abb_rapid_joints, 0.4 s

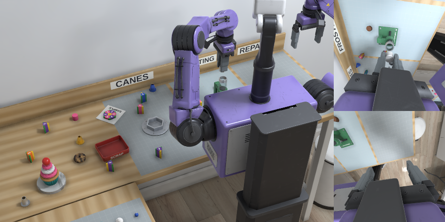R joints 169 78 51 117 49 163 149, 334 -350 307, 0 0 -100, 0 -100 0, 94. L joints 155 -7 44 90 10 -81 -19, 427 -43 206, 0 1 -100, -100 1 0, 23. Torso joints 649. Base. Camera -1050 678 1377, 72 -23 -65, -33 -94 -2
T_ROB_R: MoveAbsJ [169.4,77.6,51.2,117.0,49.0,163.3,148.6], vmax, fine, tool0;
T_ROB_R: g_MoveTo 94.0;
T_ROB_L: MoveAbsJ [155.3,-7.0,44.0,90.1,9.7,-80.6,-19.5], vmax, fine, tool0;
T_ROB_L: g_MoveTo 23.4;
Set_torso [649.3];
Set_base [0.0,0.0,0.0];

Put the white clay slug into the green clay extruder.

T_ROB_R: MoveAbsJ [169.3,77.5,51.3,116.9,49.1,163.2,148.6], vmax, fine, tool0;
T_ROB_L: MoveAbsJ [154.4,-7.1,44.5,89.7,8.8,-80.1,-19.0], vmax, fine, tool0;
T_ROB_L: g_MoveTo 21.2;
